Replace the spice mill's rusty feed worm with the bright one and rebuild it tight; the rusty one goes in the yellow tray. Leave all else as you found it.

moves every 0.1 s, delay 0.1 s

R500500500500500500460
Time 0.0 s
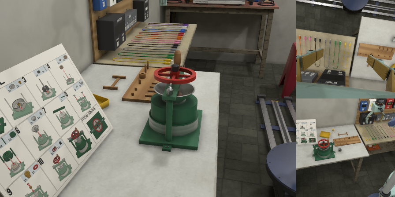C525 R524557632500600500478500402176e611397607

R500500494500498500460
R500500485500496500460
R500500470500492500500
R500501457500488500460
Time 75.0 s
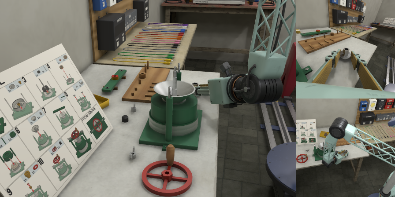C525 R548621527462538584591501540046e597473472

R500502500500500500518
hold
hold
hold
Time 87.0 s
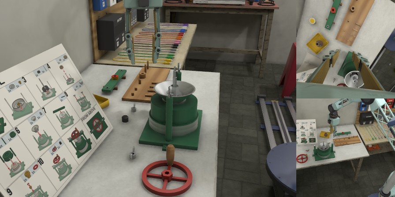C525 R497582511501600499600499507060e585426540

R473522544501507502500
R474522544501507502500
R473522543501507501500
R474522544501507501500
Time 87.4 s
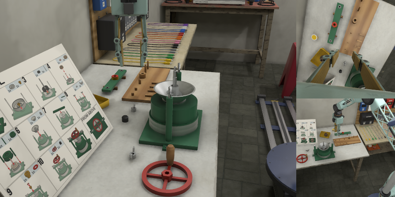C525 R486591530501600499600499496060e576435550

R473522544501508501500
R474522543500507502500
R475522542500507502500
R479518536501506502500
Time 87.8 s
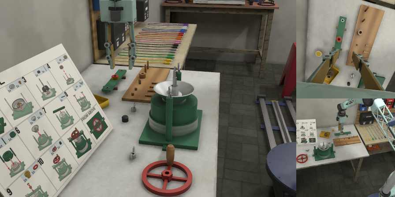C525 R475601548501600499599499486060e568445561

R484513526501504501500
R490508516501503501500
R494504509
R497502504
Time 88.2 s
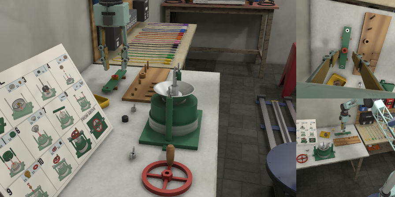C525 R467607561501600499598499478060e562454569

hold
hold
hold
hold
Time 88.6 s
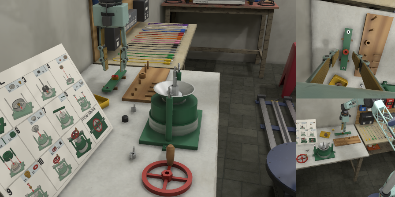C525 R467607561500600499598499478060e563454568

R500512500
R500523500
R500530500
R500525500
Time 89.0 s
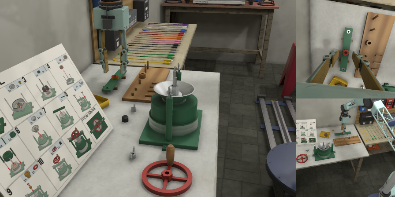C525 R467612561500600500598499478060e561457568

R500516500500500501500
R500510500
R501503500
hold
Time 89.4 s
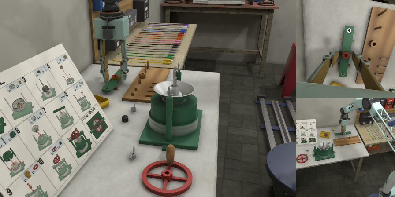C525 R467619561500600500598500478060e559461568

hold
R499499500500500500460
R499500500500500500460
R500500500500500500460
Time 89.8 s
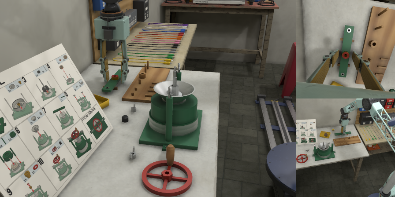C525 R467620561500600500598500478060e559461568

R500500500500500500460
R500499500500500500463
hold
hold
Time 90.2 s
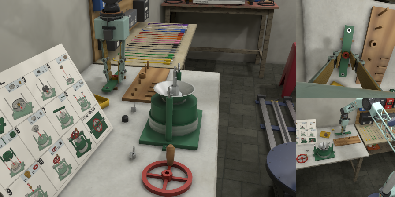C525 R467620561500600500598500478036e559461568

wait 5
R500489500
R500479500
R500470500
R500468500
